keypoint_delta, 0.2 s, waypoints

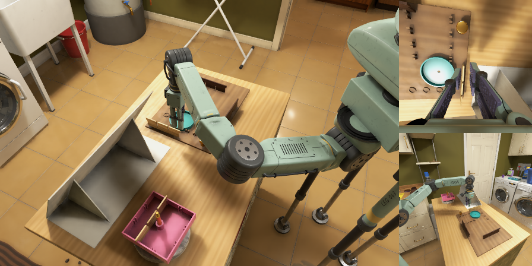R -69 761 701, -4 99 -9, -39 -10 -92, 18. Base. Camera 861, 0 76 65, 100 0 0

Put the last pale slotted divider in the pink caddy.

R476517513499501500495501502 B500500500
